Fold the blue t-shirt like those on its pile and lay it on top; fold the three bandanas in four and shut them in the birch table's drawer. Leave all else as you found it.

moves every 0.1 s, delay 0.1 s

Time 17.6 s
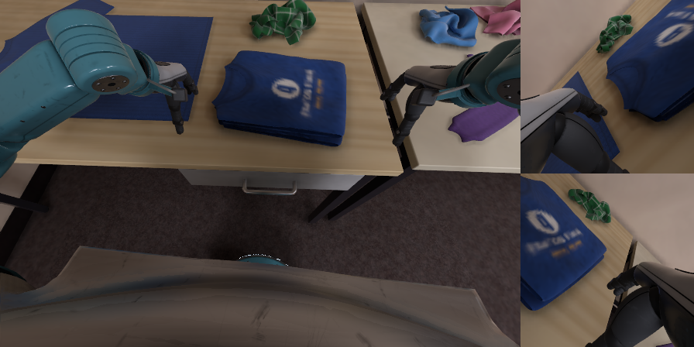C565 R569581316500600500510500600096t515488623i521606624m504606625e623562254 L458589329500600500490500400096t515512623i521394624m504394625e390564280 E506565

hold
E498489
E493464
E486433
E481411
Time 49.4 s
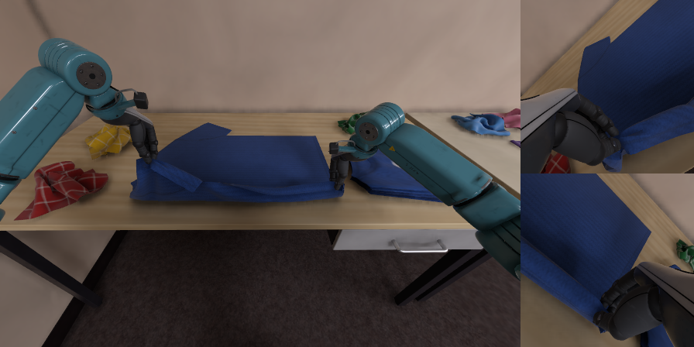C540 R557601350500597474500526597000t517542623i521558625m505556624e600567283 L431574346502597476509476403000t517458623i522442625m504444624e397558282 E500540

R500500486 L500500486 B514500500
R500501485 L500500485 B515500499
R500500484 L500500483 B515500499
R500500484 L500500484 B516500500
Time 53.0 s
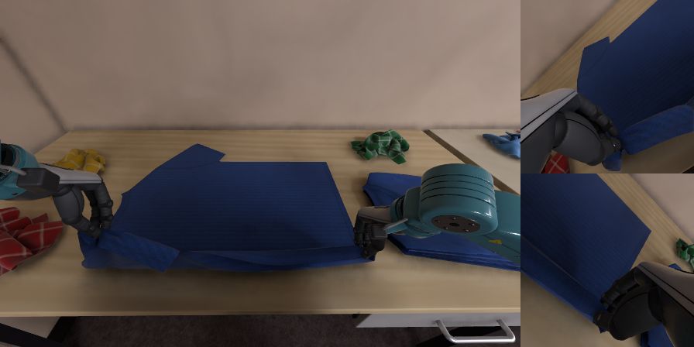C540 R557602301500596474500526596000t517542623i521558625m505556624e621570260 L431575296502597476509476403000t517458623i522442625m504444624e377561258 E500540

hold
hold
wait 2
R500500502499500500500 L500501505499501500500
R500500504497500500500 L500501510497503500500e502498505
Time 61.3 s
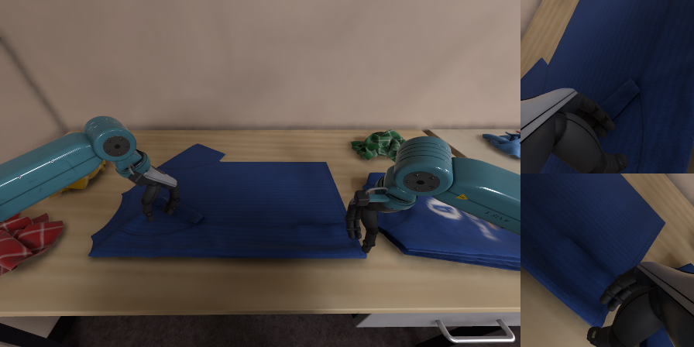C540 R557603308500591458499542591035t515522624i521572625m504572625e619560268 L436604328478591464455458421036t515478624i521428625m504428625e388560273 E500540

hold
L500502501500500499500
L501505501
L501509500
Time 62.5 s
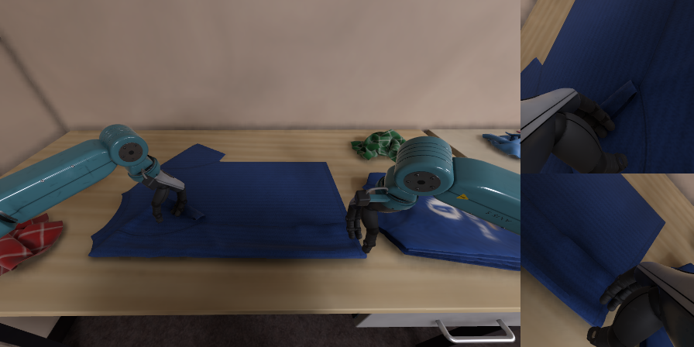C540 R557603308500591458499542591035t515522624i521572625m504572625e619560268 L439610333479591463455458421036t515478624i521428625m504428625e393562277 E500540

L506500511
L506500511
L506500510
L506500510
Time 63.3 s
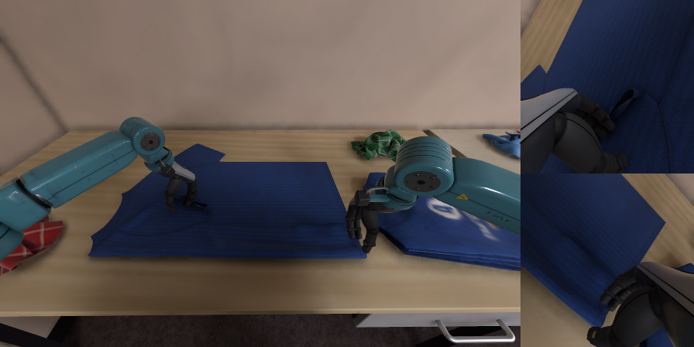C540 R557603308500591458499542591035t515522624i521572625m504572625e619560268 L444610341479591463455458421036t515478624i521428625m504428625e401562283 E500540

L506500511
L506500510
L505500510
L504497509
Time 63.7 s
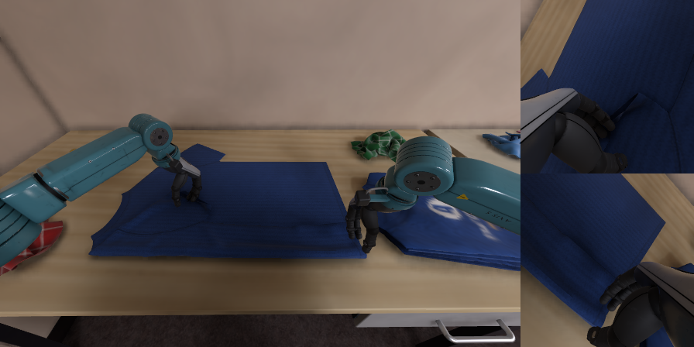C540 R557603308500591458499542591035t515522624i521572625m504572625e619560268 L447610346479591463455458421035t515478624i521428625m504428625e406562286 E500540

L504493508
L504490507
L504490507
L503493506
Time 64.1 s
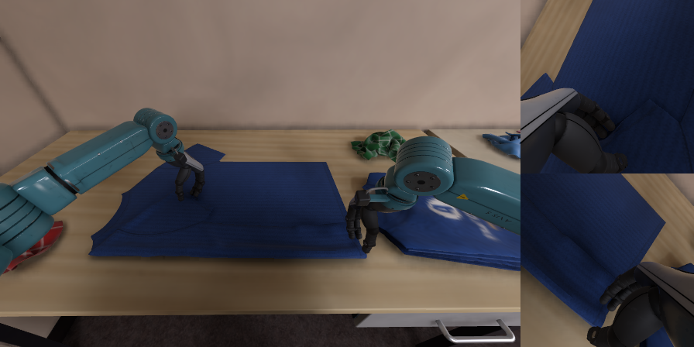C540 R557603308500591458499542591035t515522624i521572625m504572625e619560268 L449606350479591463455458421036t515478624i521428625m504428625e409559288 E500540

L502495504
L501497502
hold
hold
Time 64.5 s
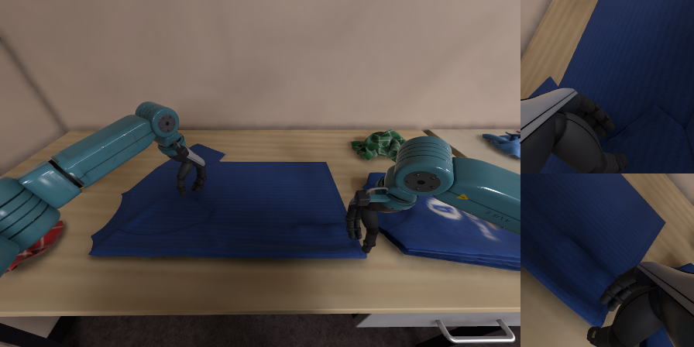C540 R557603308500591458499542591035t515522624i521572625m504572625e619560268 L449605351479591463455458421036t515478624i521428625m504428625e411559289 E500540

B501500499
B507504493
B520511483
B533517472
B544522463
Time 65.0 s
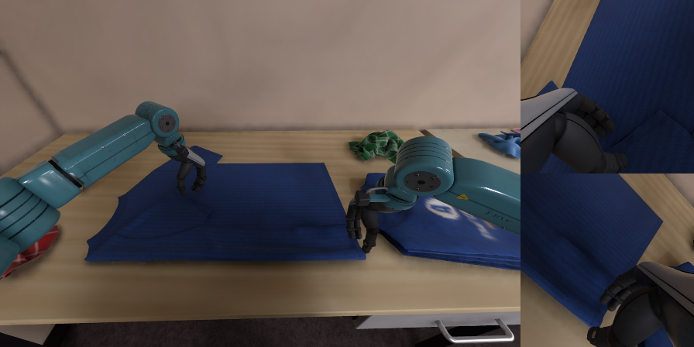C540 R557603308500591458499542591035t515522624i521572625m504572625e619560269 L449605351479591464455458421036t515478624i521428625m504428625e410559293 E500540

R500501501 B549525458
B549525458
B545522462
L501499500 B536518469
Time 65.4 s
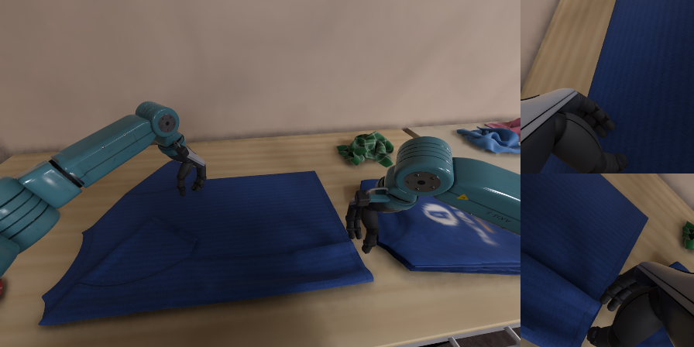C540 R557603308500591458499542591035t515522624i521572625m504572625e619560268 L449605351479591463455458421036t515478624i521428625m504428625e411559292 E500540

B523512480
B509505492
hold
hold
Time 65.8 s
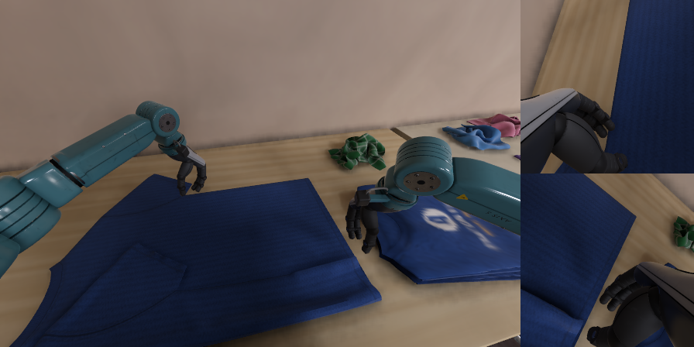C540 R557603308500591458499542591035t515522624i521572625m504572625e619560267 L449605351479591463455458421036t515478624i521428625m504428625e411558289 E500540

hold
hold
hold
hold
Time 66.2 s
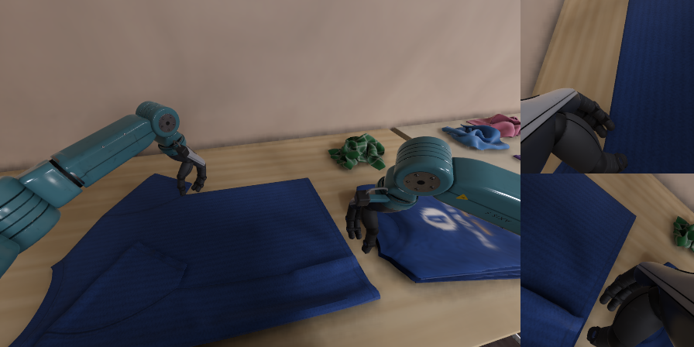C540 R557603308500591458499542591035t515522624i521572625m504572625e619560268 L449605351479591463455458421036t515478624i521428625m504428625e411559289 E500540

R497500507502499500500 L493500502502499499500
R494500516504498500500t500499500 L485499504504498498500
R491500525506497501500 L475499505506496497500
R488500531508497501500 L468498507507495497500
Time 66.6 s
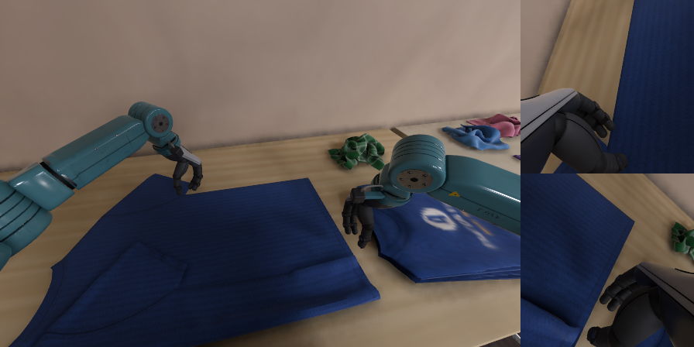C540 R555603314500593462496538593036t515521624i521572625m504572625e617561270 L444605352483593467456463418036t515478624i521428625m504428625e406559287 E500540

R487500534510496501500 L466498508508494497500
R487500535510496500500i500501500m500501500 L466498508509494496500t500501500i500499500m500499500
R488500534510496500500 L465498508509495496500
R487500534510496501500 L465499508508495496500
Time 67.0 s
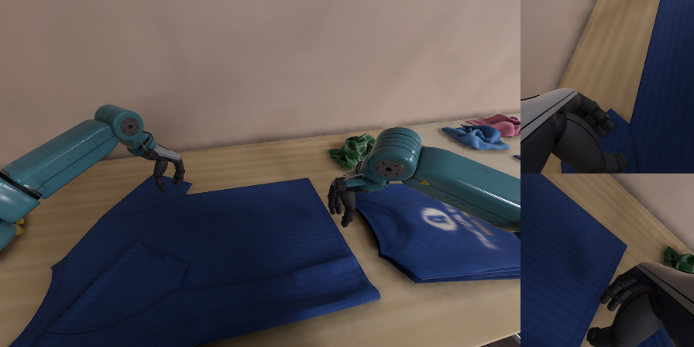C540 R550603329502597475491525596037t515521624i521573625m504573625e611562276 L429604356490597478462476411037t515479624i521427625m504427625e396561280 E500540

R487500535510496501500 L466498508508494496500
R488500535510496501500t501499500 L466499508509494497500
R488501535509496501500 L470500510509495497500
R489504535508497501500 L476503512507497497500
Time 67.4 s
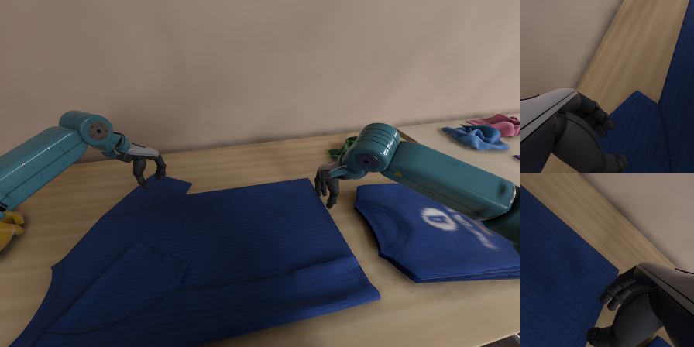C540 R545603344501599488485512598037t515521624i521573625m504573625e605563281 L416604360496599490468489406037t515479624i521427625m504427625e390562275 E500540

R491507535508497501500 L484506517506498498500
R492509535507497501500 L491509522505499499500
R492511535506498501500 L495510524505500499500
R493511534506498501500 L495510523505500499500
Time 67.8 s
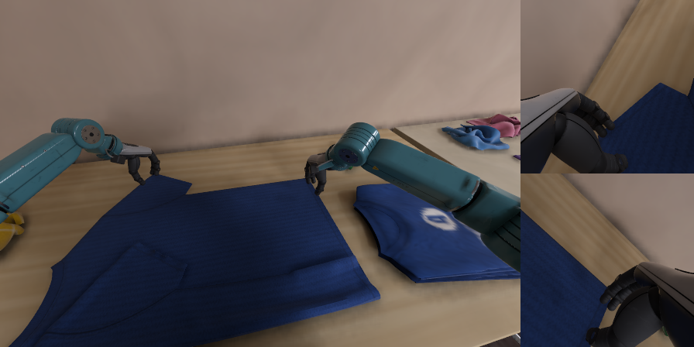C540 R541607360501600497481503598038t515520624i521573625m504573625e597564285 L411607369499600497470497405037t515479624i521427625m504427625e393563277 E500540

R494509528505498501500 L495508518504500499500
R496506520 L497505513503500499500
R498503511502499501500 L499503508
L500501503501500500500
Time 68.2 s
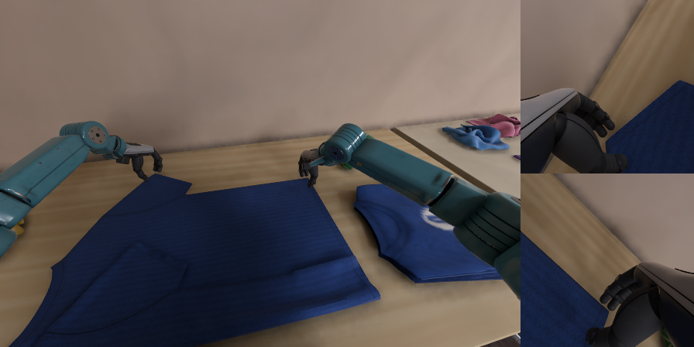C540 R539609369500600502479498598038t515520624i521573625m504573625e591565288 L410610375501600501469501405037t515479624i521427625m504427625e398564281 E500540

R500500500
hold
hold
R500502500 L499502500
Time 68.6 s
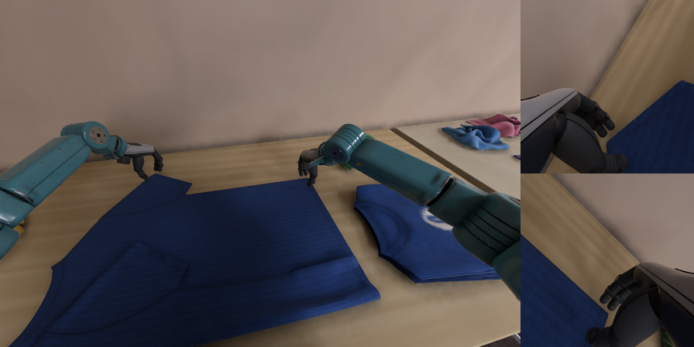C540 R539610369499600502478498598038t515520624i521573625m504573625e591565288 L410609375501600502469502405037t515479624i521427625m504427625e398564281 E500540

R500504500 L499504499
R500506500 L500506499
R500507500 L500507499
R500507501 L499507499e498500498
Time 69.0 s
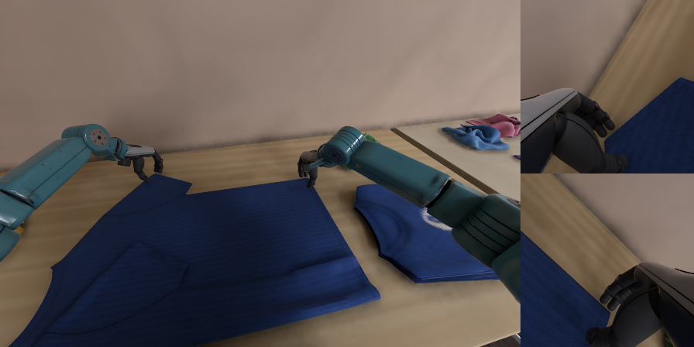C540 R539612369499600502479498598038t515520624i521573625m504573625e591566288 L410611375501600502470502405037t515479624i521427625m504427625e398565280 E500540

R500507501 L499507498
R500506500 L499506499
R500504500 L500505499
R500503500
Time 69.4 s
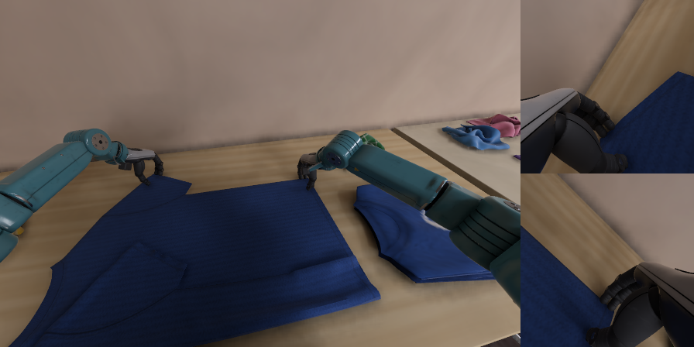C540 R539614369499600502479498598038t515520624i521573625m504573625e590567288 L409614374501600502470502405037t514479624i521427625m504427625e398565280 E500540

Lt501501500
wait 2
R500503499 Lt501498500i500502500m500501500
R500503498t500508499i499495499m500498499 L499502498t501492499i499506499m500503499
R501503497t501517497i499489498m500494499 Lt502483496i499511497m500506498
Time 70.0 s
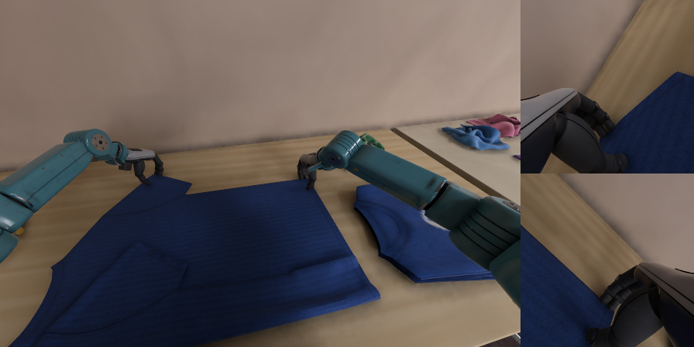C540 R539614369499600502478498598033t515523624i521571625m504572625e591567288 L409614374501600502470502405031t515475624i521430625m504429625e397565280 E500540

Rt503526493i499483496m500491498 L499502498t503474492i499517495m500509497
R501502498t502523493i500485496m500491498 L500502498t502477493i500514496m500508498
R500501498t502517494i500489497m500492498 L499501498i500510498m500507499
R500500497i500492498m500494499 L499500498t500491498i500507499m500505500
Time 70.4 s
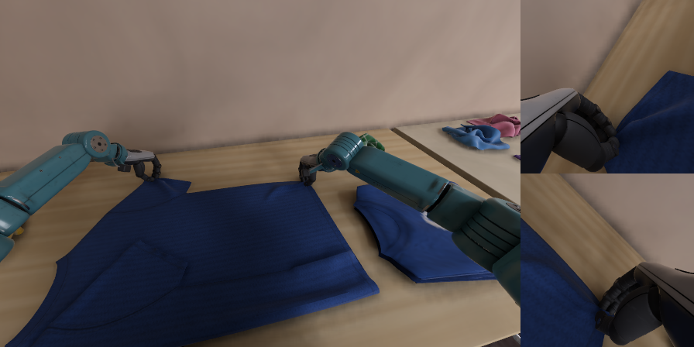C540 R539614368499600502479498598002t517543619i521558622m504563623e592567287 L409614373501600502470502405002t517456619i521441622m504437622e396565279 E500540

Rm500495500 L499500498t500491497i500509498m500505500
R501501498t500510496i500490497m500495499 L499501498t501490497i500510497m500505500
R501501498t500511496i500489497m500495499 L499501498t501489495i499512496m500505499
R501501498t500512496i499488497m500494499 L499501498t501488495i499512496m500504499
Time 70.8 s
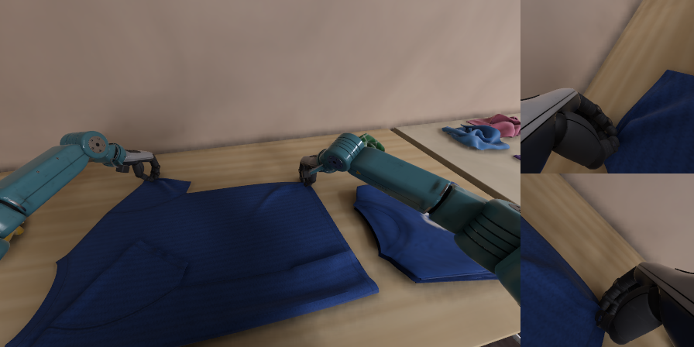C540 R539614367499600502478497598000t517543620i521558623m504559623e592567286 L408614372501600502470502405000t517455620i521442623m504443623e395565278 E500540

R501501498t500513495i499488496 L499502498i499513496m500504499
R501501497t501515494i499487495m500493498 L499502498t501487494i500514495
Ri499486495 L499501497t501486494i499514495m500504499
R500501498 Lt501485494i499515495m500504499
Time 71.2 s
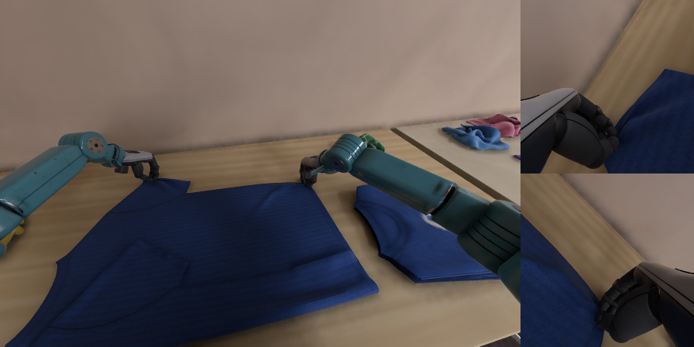C540 R539614366499600502478497598000t517543621i520557624m504557624e593568286 L408614371501600502469502405000t517456621i521443624m504445623e394566277 E500540

R500501498t501516493i499485494m501493498 L499502498
Rt501517493i500485494 Lt502484493i499516494m501505499
Lt502483492
Ri500484493m500493497 Lt502482492i499516493m500505498
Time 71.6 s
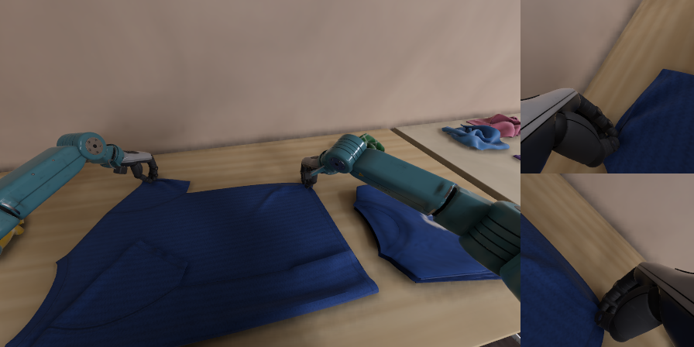C540 R539614366499600502479497598000t517543621i520557625m504557624e594568286 L408614371501600502470502405000t516456621i519443625m504446623e394566277 E500540

Rt501518492 Lt502482492m500505498
Li500517493
hold
hold
Lt503482492m500506498
hold
Lt503481492
Lt503481491i501518493m501506497
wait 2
Lt503480491
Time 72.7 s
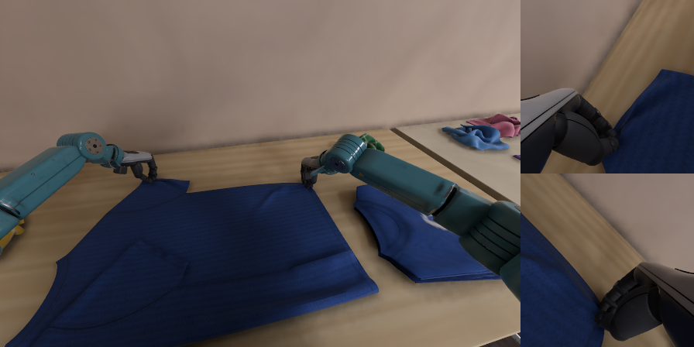C540 R539614366499600502479498598000t516543621i519557625m504557624e594568286 L408614371501600502469502405000t515456622i518443625m504446624e394566277 E500540

hold
R500501500 L499502499i502519492
R500500500 L500499498500499500500m500507497
R500497499501500500500i501483493 L501495497501498500500
R501494498502500500500 L501490496501498500500m500507497
R501491498502500500500 L501485496502497500500t502484492
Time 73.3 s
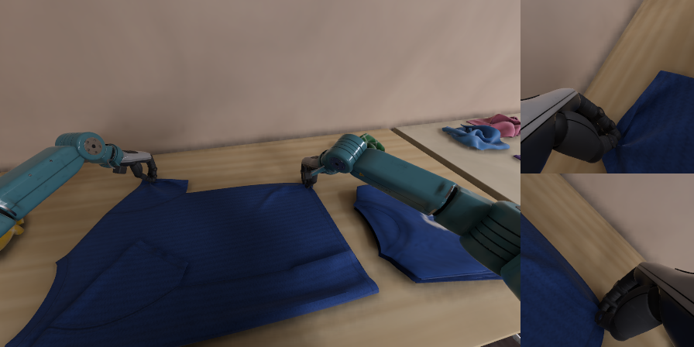C540 R539613365499600503479497598000t517543622i520557625m504557624e595567285 L408612370501600503471503404000t516451621i524449624m504448624e392565275 E500540

R501490498502500501500m501492497 L501482495502496499500i496513494
R500491498502500501500 L501482494502496499500
R500493497503500501500 L502483493502496499500m501506497
R501494496m500492496 L503484491502496500500i498515493
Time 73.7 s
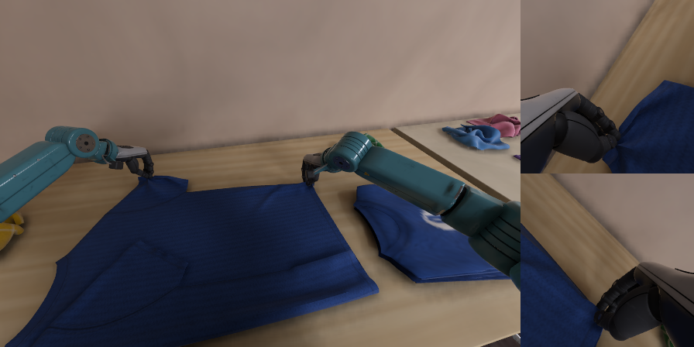C540 R540609364498600507479493597000t518543622i521557625m505556625e597567284 L409604367501600506477506403000t515451621i522447625m504448624e387564271 E500540

R501495496502500500500t501519491 L503485489502496500500
R501495496502500500500 L503485489503496499500t503484492
R501495496502500500500 L502485489503496499500i494511495m500507497
R501495496502500501500 L503485489502496499500i494508496
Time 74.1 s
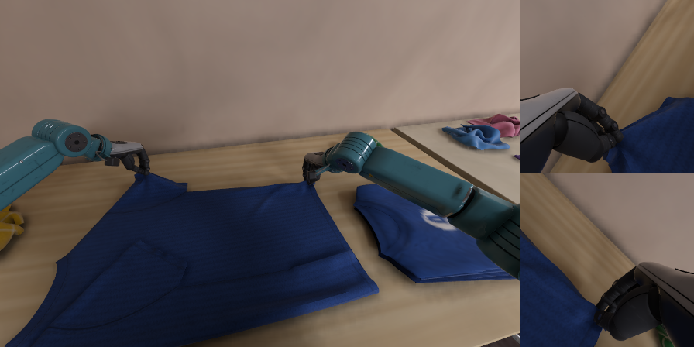C540 R540607363498600510479490597000t518543622i521557625m504556625e599566283 L410598363502600510482510402000t515450620i525453623m505447624e383562266 E500540

R501495496502500501500 L503485489502496500500
R501496496502500500500 L503487490502496500500i499511494
R501496497 L502489492502497499500
R500497498501500500500 L502492494501498499500
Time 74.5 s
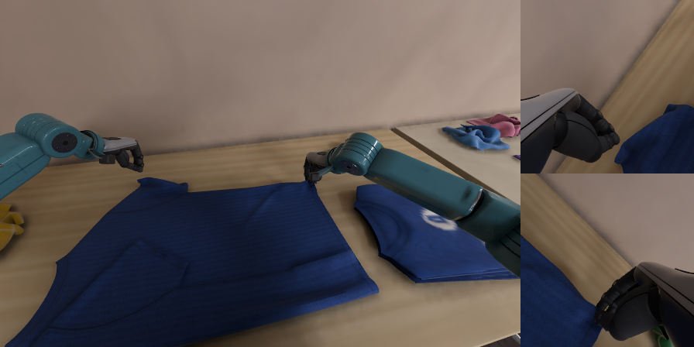C540 R540605361497599513479487597000t518543622i521557625m504556625e601566282 L411592359501599513488513402000t513449620i522454622m504448624e380561263 E500540

L501495496t504486493i496507496
L500498499500499500500i496506497
Li496507496
Li498509495
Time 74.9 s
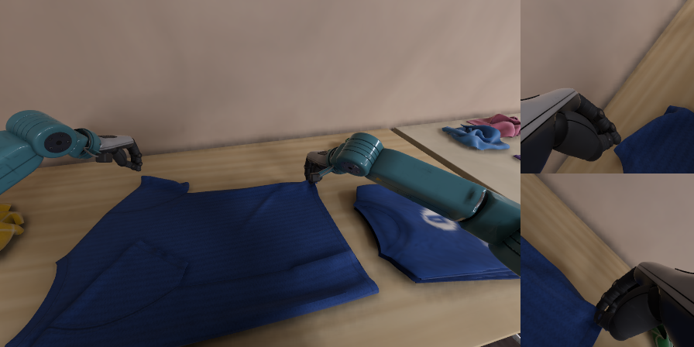C540 R540604361497599513479486597000t518543622i521557625m504556625e601566282 L411591358502599514490514401000t513448620i521453622m504447625e379560262 E500540

Lt503494497i499505498m501505498
L500501501t504495497i502503499m501505498
L500502502t504503500i503498502m500502500
L499503504499501500500t501515503i503488504m500494501
